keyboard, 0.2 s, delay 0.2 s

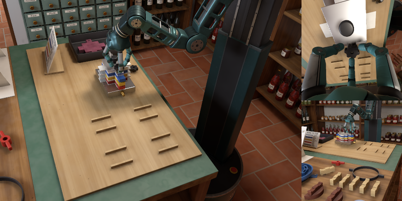R -92 707 1034, 0 100 0, 96 0 -29, 44, tips 0 -32 152, 25 14 152, -27 16 152. Base. Camera 856, 4 65 76, 100 -6 0

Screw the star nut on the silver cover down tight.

> z2
